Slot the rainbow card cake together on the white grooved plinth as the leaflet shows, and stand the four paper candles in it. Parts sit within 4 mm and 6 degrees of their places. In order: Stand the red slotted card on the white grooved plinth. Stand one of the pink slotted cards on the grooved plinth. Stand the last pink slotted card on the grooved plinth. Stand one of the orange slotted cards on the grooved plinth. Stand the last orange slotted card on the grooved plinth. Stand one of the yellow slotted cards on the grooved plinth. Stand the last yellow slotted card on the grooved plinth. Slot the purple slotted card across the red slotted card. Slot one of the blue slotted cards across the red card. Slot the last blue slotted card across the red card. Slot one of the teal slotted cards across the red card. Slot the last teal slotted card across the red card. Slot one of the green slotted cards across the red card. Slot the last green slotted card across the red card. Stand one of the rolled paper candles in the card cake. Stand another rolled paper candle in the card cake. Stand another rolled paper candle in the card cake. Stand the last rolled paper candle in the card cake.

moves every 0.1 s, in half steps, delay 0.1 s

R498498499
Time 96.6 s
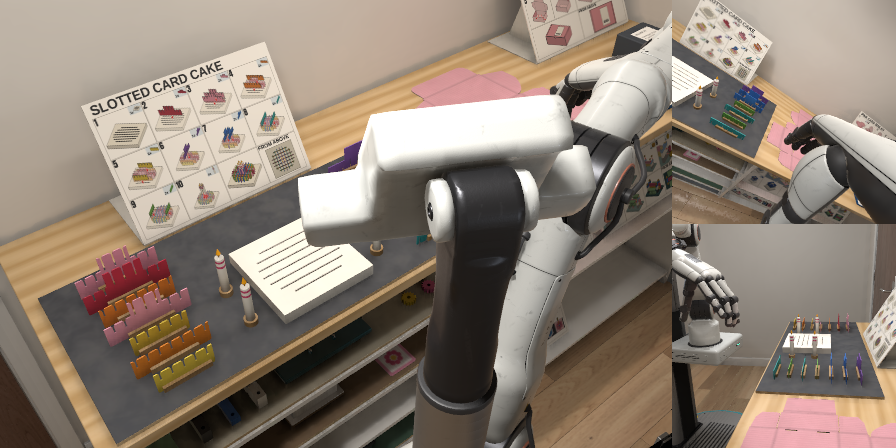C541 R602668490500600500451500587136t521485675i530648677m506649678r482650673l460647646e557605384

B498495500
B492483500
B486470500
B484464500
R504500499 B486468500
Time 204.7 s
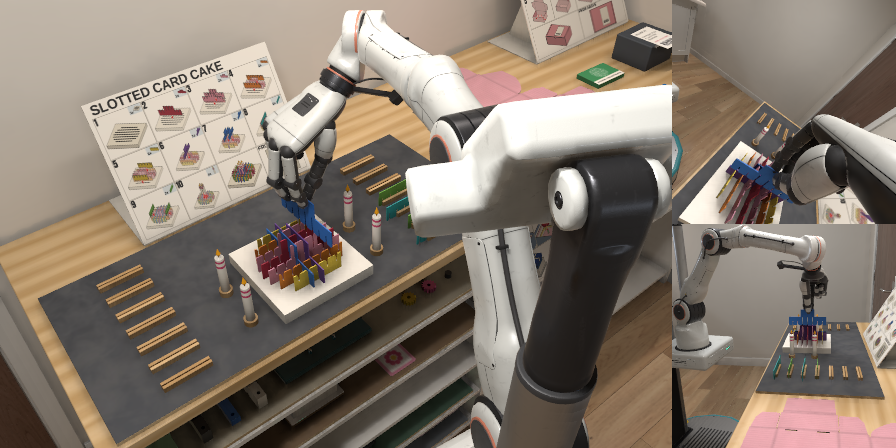C541 R478683479491599494420489442000t522557676i535574677m510574677r486561580l469559573e538614409

hold
hold
Rt504528489
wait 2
R499502498
R499504498502502499500
R501510498502504499500
R501514498
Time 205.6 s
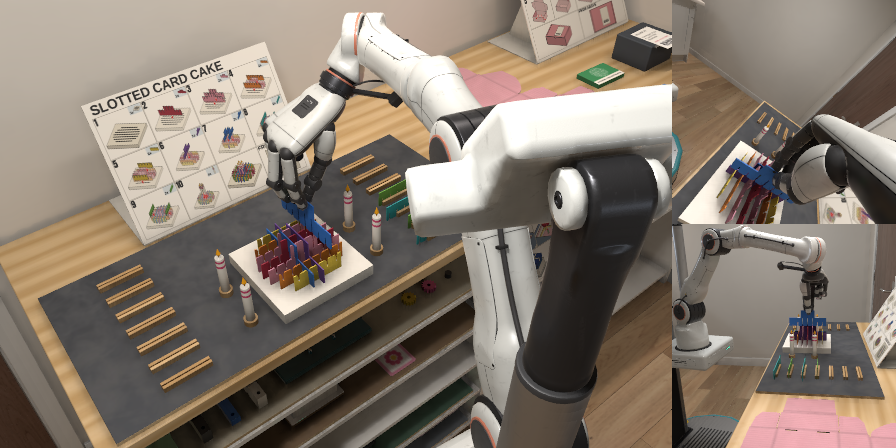C541 R477684479491599494419489442000t522557676i535574678m510574677r486561580l469559573e538614409

R502524499
R502532499
R501538498
R501540498
R501534498
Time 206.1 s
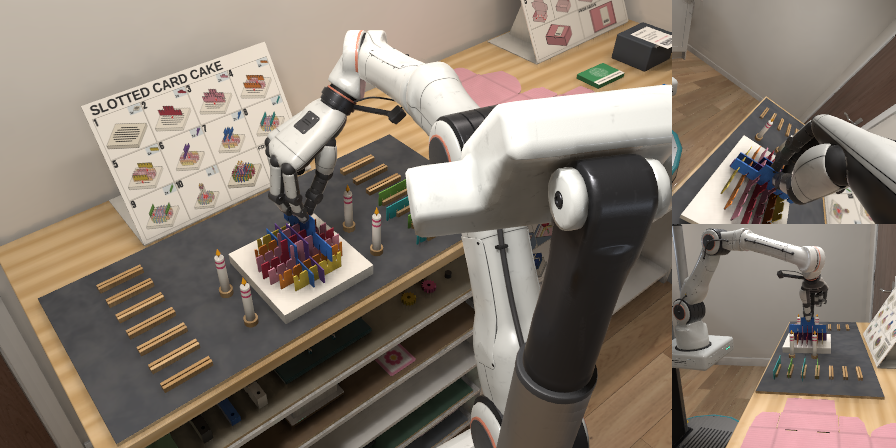C541 R477693479491599494418489443000t522557676i535574678m510574677r486561580l469559573e538614409

R502524499
R502512499
hold
R501500498
hold
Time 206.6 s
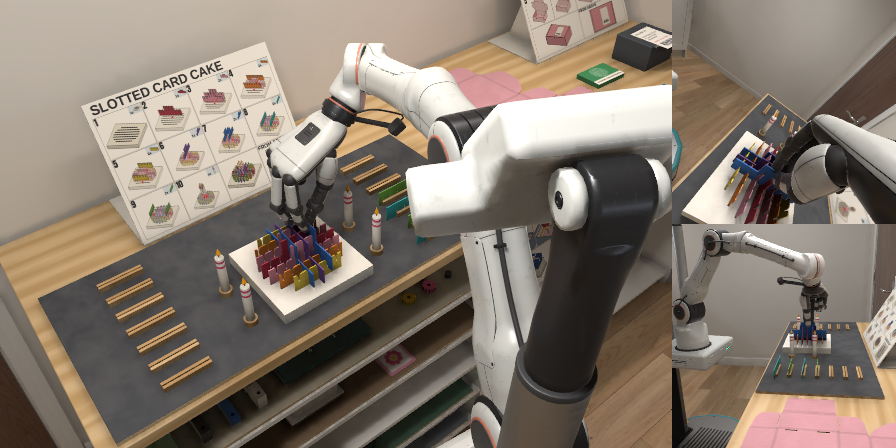C541 R477697479491599494418489443000t522557676i535574678m510575677r486561580l469559573e538615410

Rt503521492i497490496m498488494
Rt501507498i499497499m499496498
R500502500t500499500i500501500m500501500
Rt500499500i500501500m500501500
R502502499t500498500i500501500m500501500
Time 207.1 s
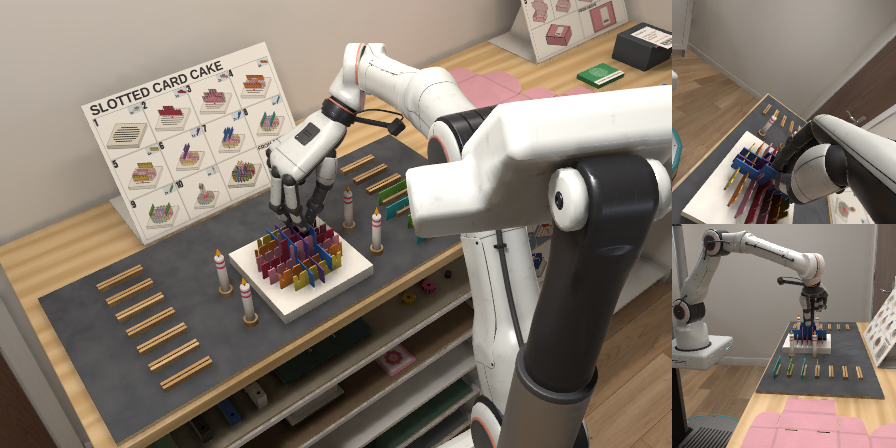C541 R477697479491599494418489443000t522556676i535576678m510576678r486561580l469559573e538615410

R503498497t500497500i500502499m500502499
R504490499500502500500t500493500i500506499m500507499r500499502l500499502
R509476504500506500500t499489501i500511500m500510500r500500505l500500504
R520462511500512500500t499493501i499508501m499507501r500498505l500499505
R540466526500522500500t499498501r500497509l502496505
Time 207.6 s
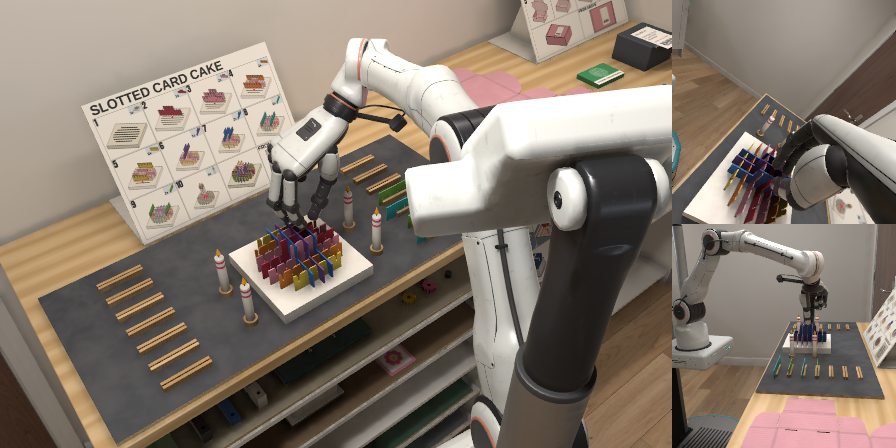C541 R479694480491599494417489446016t522548676i535584677m510585678r486560583l469559575e538614409

R558476538501530502500t500501500i499500500m499499500l501497505
R564488543501534502500r500499507l500500504
R561494541500536500500r500500503l500501504
R558498538499536498500r500500503
R556500537502536499500
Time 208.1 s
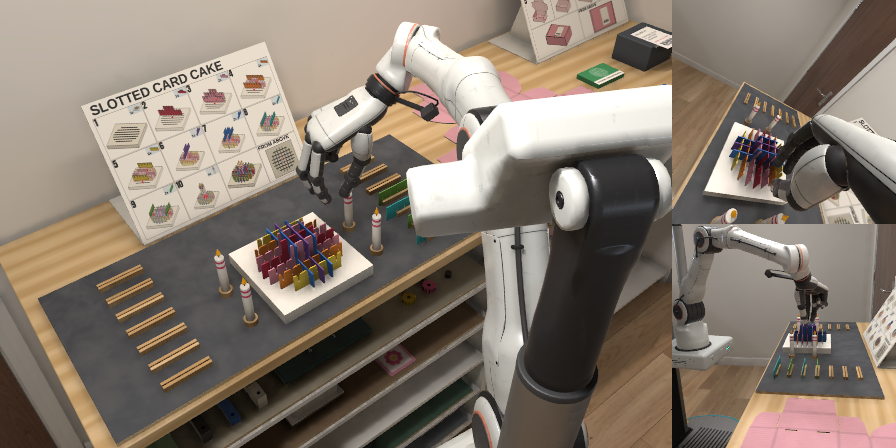C541 R494690491489599496404488473017t521547677i534586678m509585678r486557592l469556583e546612407

R553502535502536499500l501499501
R551504534502536499500l501499501
R551504534502536499500
R551506534504536499500
R548506532504536499500
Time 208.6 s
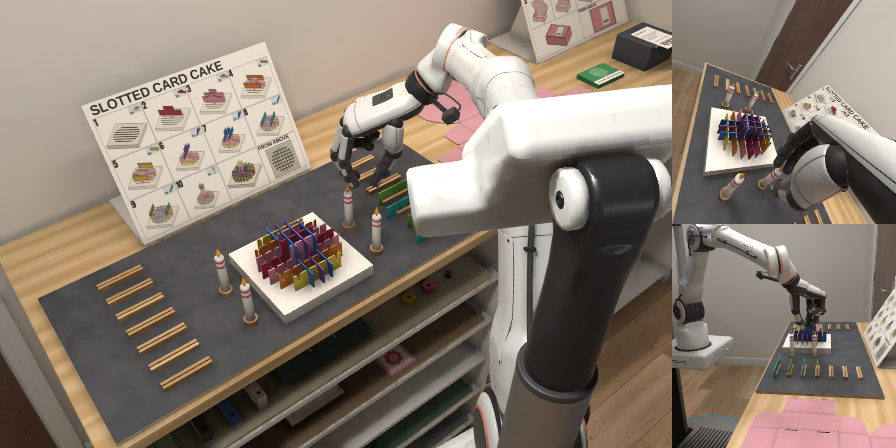C541 R508691502488599500401488507017t521547677i534586678m509585678r486557594l470555584e552610404

R548508530501536498500
R550510532501536498500
R549512534502536499500
R548512532502536499500
R548514532504536499500
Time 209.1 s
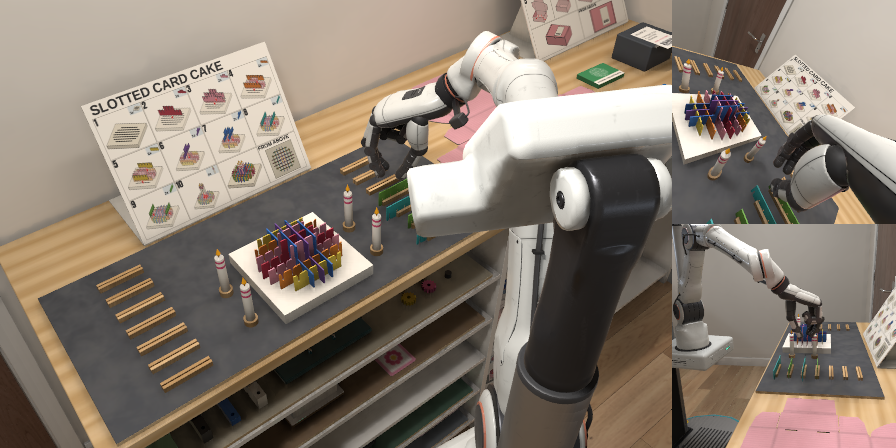C541 R520694511489599503408489537017t521547677i534586678m509585678r486557594l470555584e555608401

R549516534503536497500
R551522534501536498500
R551526536502536499500
R551532536504536499500
R548542532503534497500
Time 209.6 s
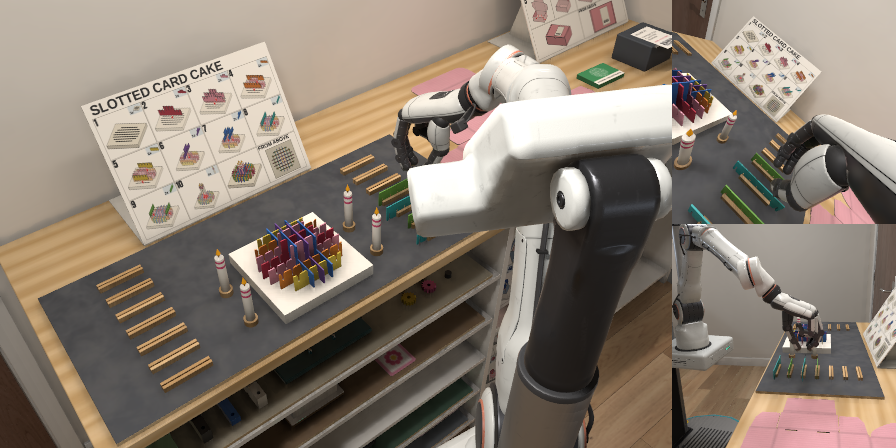C541 R535700522491599506428489569017t521547677i534586678m509585678r486557594l470555584e558608401

R541546528501530498500
R523538516501520498500
R509528504503510497500
R499516498503506497500
R498506499
